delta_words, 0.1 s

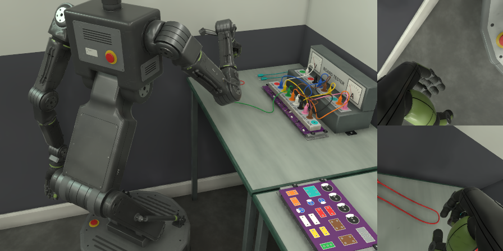R 172 745 1618, 5 100 -6, 35 4 94, 12, tips 17 28 106, 17 66 108, 6 44 74, -10 40 66, -22 39 60. L -608 1230 1278, -7 65 -75, 31 -71 -64, 36, tips 15 -21 124, 21 -72 126, 4 -73 125, -12 -73 122, -27 -75 109. Base. Camera 1668, 0 55 83, 100 1 0

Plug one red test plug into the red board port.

R left 34 down 33 away 27 tipaway 3 ccw 4 tipleft 7 close 1t500499500i500500500m500500500r500500499l501500500 L right 0 open 1t500500500i500500500m500499500r500500500l500499500 B500500500
